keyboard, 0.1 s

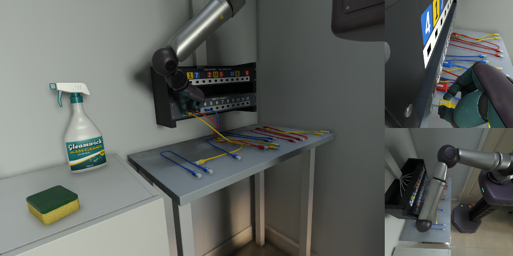R -19 94 769, -21 85 48, 91 -1 42, 2, tips 16 35 124, 16 59 126, 6 45 62, -10 43 56, -22 42 51. Base. Camera 1031, -2 20 98, 100 8 0

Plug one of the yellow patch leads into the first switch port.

> a1 w2 x2 index 0 -2 -1
